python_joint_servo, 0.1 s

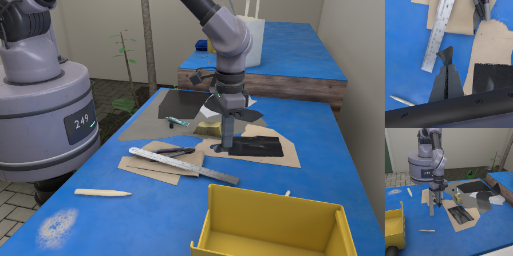R joints 1 56 77 -15 54 -39, 596 -15 89, 2 -1 -100, -40 92 -1, 2. Torso joints 126. Camera 667 -658 477, -22 85 -48, 97 25 0
arm.servo_j([0.025, 0.976, 1.345, -0.255, 0.939, -0.677])
arm.gripper.move(0.002)
torso.move(0.126)

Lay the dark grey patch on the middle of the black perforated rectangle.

arm.servo_j([-0.053, 1.039, 1.210, -0.262, 1.005, -0.583])
arm.gripper.move(0.000)
